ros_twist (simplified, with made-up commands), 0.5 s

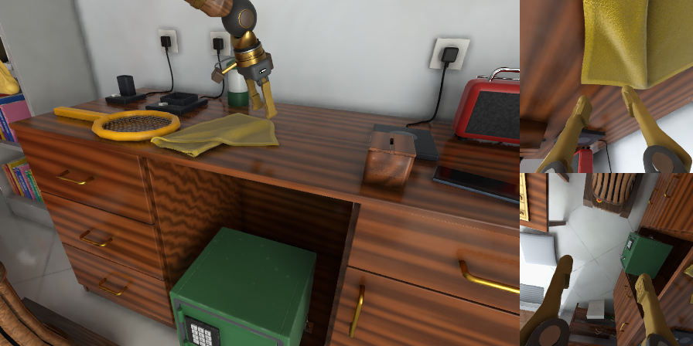R 428 43 976, 0 0 -100, 0 100 0, 100. L 568 559 850, 16 30 -94, -79 61 6, 50. Camera 821 -99 1043, -32 82 -48, 93 37 1

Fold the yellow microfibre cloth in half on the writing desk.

right_twist: {linear: {x: 0.000, y: 0.000, z: 0.000}, angular: {x: 0.00, y: 0.00, z: 0.00}}
right_gripper: {position: 0.100}
left_twist: {linear: {x: 0.011, y: 0.006, z: -0.004}, angular: {x: 0.01, y: 0.01, z: -0.04}}
left_gripper: {position: 0.050}
